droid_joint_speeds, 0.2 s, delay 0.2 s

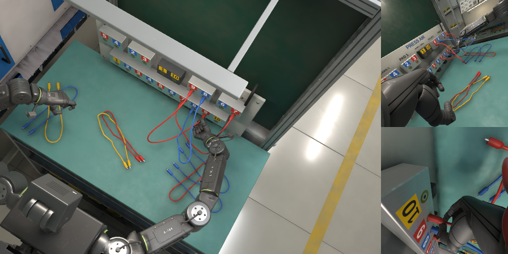R joints 74 37 -83 51 -41 45 -67, 721 -183 135, 59 80 11, 0 14 -99, 0, tips 15 31 89, 16 44 90, 5 38 52, -9 36 46, -19 35 43. L joints 119 87 -104 126 111 -56 2, 412 247 260, -2 -25 -97, -78 61 -14, 14, tips 14 -21 90, 14 -58 91, 6 -37 62, -8 -34 55, -18 -33 50. Torso joints 656. Base. Camera 18 -312 1710, 38 8 -92, 49 -86 13

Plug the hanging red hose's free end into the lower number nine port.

[0.00, 0.04, -0.01, 0.08, -0.01, -0.04, 0.03, 1.00, 0.000, 0.000, 0.000, 0.000, 0.000, 0.000, 0.000, 0.000, 0.000, 0.000, 0.000, 0.000, 0.000, 0.000, 0.000, 0.01, 0.02, 0.01, 0.02, 0.00, -0.01, 0.00, 0.83, 0.000, 0.000, 0.000, 0.000, 0.000, 0.000, 0.000, 0.000, 0.000, 0.000, 0.000, 0.000, 0.000, 0.000, 0.000, 0.000, 0.000, 0.000, 0.00]
